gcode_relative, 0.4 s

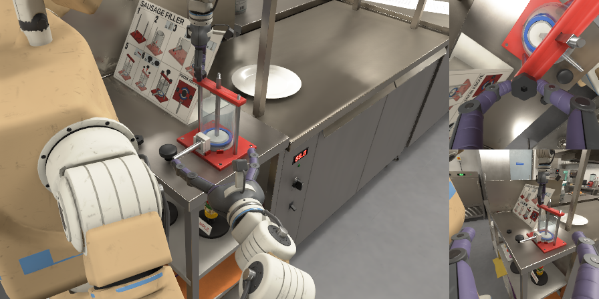R 260 -91 278, 18 98 -7, 98 -18 -3, 126, tips 0 -74 146, 0 74 147. L 436 332 214, 0 1 -100, -56 -83 0, 28, tips 0 22 146, 0 -22 147. Base. Camera -31 -616 778, 40 68 -62, 88 -48 4

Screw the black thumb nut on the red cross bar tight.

T1 G91 G1 X-0.3 Y-0.1 Z0.1
T2 G91 G1 X-0.6 Y0.5 Z-0.5 A0.0 B-0.2 C36.5 S36.9
T2 M100 (thumb) 0.0 6.8 0.6
T2 M100 (index) 0.0 -6.3 1.2
